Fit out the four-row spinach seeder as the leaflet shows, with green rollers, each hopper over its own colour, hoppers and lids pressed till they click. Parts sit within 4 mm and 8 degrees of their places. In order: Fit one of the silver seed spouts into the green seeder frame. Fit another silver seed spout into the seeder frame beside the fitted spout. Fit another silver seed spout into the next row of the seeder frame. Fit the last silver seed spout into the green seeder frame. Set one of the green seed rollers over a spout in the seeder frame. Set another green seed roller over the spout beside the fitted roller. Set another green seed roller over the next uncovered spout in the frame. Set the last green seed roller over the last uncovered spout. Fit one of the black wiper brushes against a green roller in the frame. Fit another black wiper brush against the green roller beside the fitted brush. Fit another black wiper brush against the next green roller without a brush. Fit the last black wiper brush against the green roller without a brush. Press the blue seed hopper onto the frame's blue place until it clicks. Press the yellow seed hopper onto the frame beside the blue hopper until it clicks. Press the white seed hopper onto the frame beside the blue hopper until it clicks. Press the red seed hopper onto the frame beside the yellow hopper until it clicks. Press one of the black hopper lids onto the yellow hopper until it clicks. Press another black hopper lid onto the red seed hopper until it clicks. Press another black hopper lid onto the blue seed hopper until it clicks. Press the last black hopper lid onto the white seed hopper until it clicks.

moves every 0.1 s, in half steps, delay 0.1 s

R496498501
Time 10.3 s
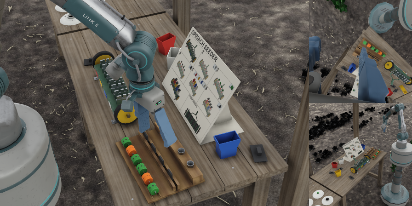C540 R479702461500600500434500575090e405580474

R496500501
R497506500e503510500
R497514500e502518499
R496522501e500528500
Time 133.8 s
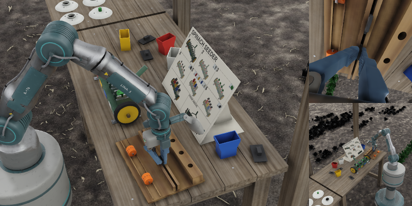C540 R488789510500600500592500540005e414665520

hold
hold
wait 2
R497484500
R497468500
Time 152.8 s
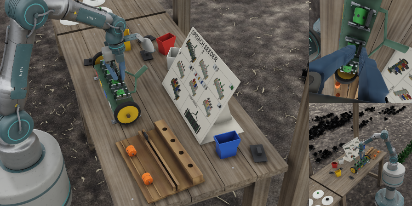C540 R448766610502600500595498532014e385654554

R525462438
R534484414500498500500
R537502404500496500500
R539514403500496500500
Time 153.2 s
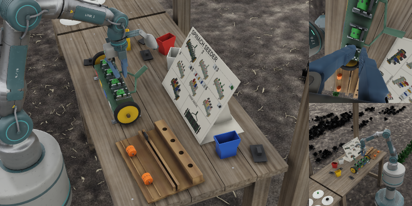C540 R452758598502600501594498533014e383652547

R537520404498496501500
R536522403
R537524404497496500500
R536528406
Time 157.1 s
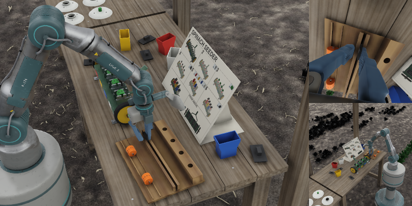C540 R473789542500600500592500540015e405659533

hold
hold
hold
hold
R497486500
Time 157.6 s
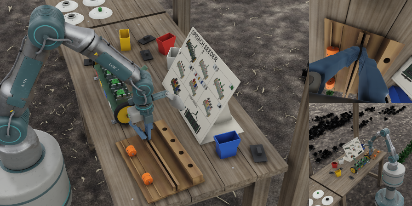C540 R474789542500600500591500540005e405659533

R497468500
R497440500
R495418506
R485414530500502500500
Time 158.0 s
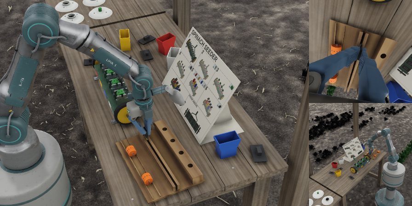C540 R473781542500600500592500540005e401657533

R475420557500504500500
R468426575500504500500
R466428579503504500500
R462440584503504500500
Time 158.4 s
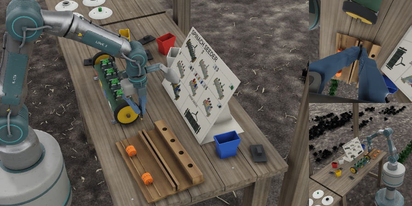C540 R468764554501600499593499538005e390652535

R459456591503504500500
R457476597502504499500
R456494600502506499500
R457510595
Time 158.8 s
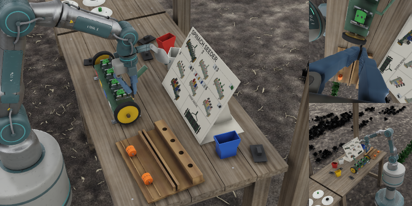C540 R460756574502600500594498535005e382650538

R462518584503504500500
R473522561
R482520537
R492510516
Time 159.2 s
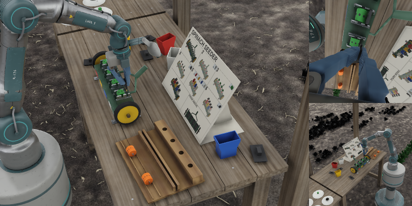C540 R454760590502600500595498532005e382651544

hold
hold
hold
hold
hold
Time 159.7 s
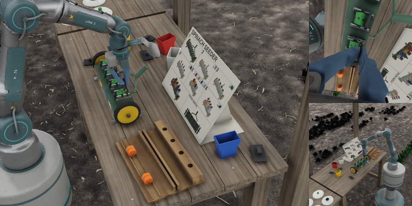C540 R453761591502600501595498532005e383651545

R499500498
hold
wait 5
R499506498
R497516500499500498500
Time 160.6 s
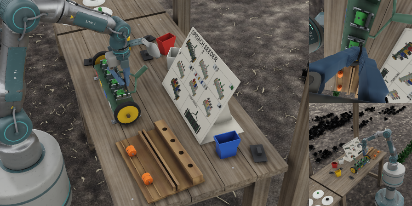C540 R454762591502600501595498532005e383651545

R497524500
R497524500
R499522498
R499520498
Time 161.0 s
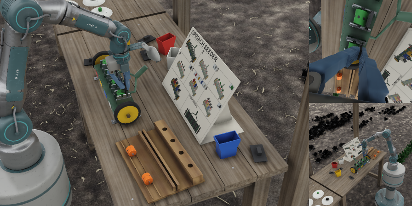C540 R453767591502600500595498532005e384652546

R499518498
R497516500
R497508500
hold
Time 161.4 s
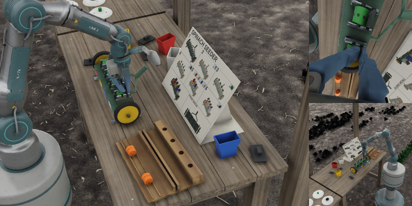C540 R454771591502600500595498532005e386653547

R499498498
hold
R499498498500502500510
R497498500500502500508
R497498500500500500500
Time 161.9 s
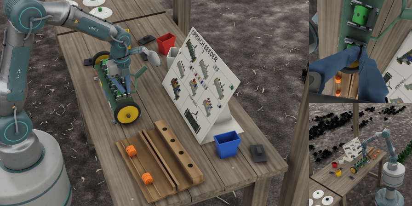C540 R454771591503600500595497532005e387653547

hold
hold
hold
hold
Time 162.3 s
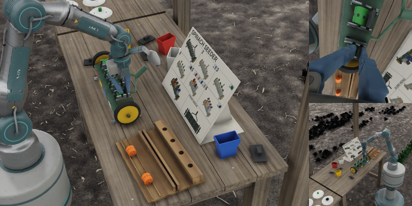C540 R454771591502600500595498532014e386653547

hold
R500490500
R502478499
R502456499
R502440496500502500500
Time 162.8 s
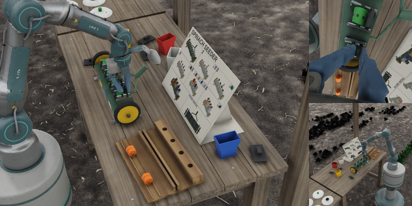C540 R454769591502600500595498532014e386653547

R525444480503514500500
R551458461504526502500
R572478449504534502500
R580490443504538502500
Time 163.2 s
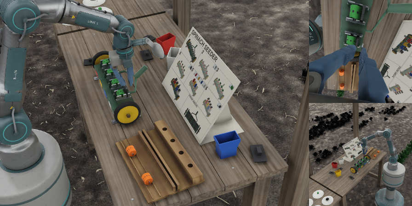C540 R459758587502600502597498522014e385652544

R582500439504540499500
R583506438504540499500
R583508438504538499500
R583508438503538498500
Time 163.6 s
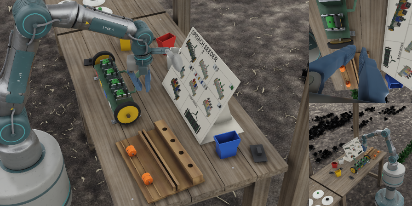C540 R477758574501600505600499493014e395655541

R582508439505538497500
R582506439505538497500
R583506438503538498500
R582508439503538498500
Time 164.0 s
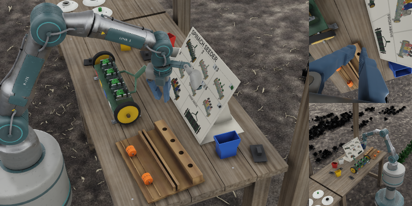C540 R495760561504600508594499466014e406660538

R582508439505540497500
R583506438504540495500
R583506438504538495500
R583508441504538495500
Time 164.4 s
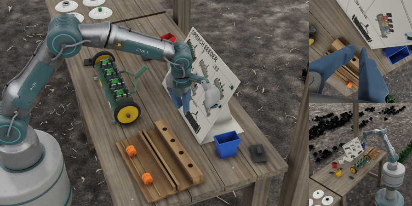C540 R513762547507599510580500440014e419668533

R583506441504538495500
R582506439501538494500
R582510439501538494500
R578516441503538493500
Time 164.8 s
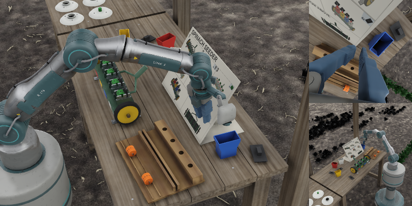C540 R532764534513599510560500420014e431679528

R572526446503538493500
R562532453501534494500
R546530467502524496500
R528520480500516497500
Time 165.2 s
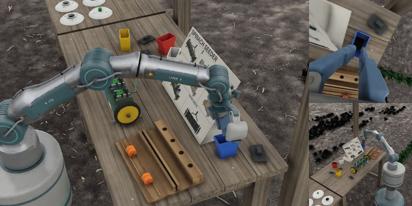C540 R548770522518598507535500407014e442694523

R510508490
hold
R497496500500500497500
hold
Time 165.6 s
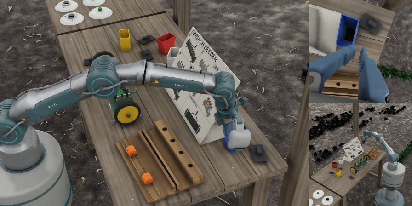C540 R552773519519598506529500404014e445699522

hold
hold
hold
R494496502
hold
